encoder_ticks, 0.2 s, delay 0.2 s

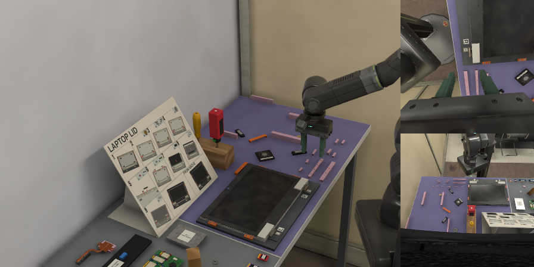R joints -77 7 110 0 64 -73, 192 279 162, 0 -1 -100, 51 86 0, 50. Torso joints 428. Base. Camera -1283 527 1142, 85 7 -52, 4 -100 -7
1175,2127,3295,2048,2773,1220,50,428,0,0,2048

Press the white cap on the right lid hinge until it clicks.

done
